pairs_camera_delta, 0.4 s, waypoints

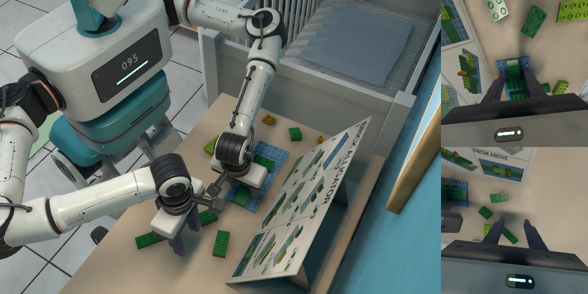R -76 206 929, 5 61 79, -46 72 -52, 54. L 66 110 1096, 16 41 90, -87 -37 33, 54. Base. Camera 977, -4 -61 -79

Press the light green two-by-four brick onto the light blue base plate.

R: position x=+0 y=+0 z=+0 | L: position x=-28 y=-62 z=+8 rotation rx=-1.6 ry=+0.4 rz=+2.5 grip=-15 | base forward=+0 left=+0 turn_left=+0.0
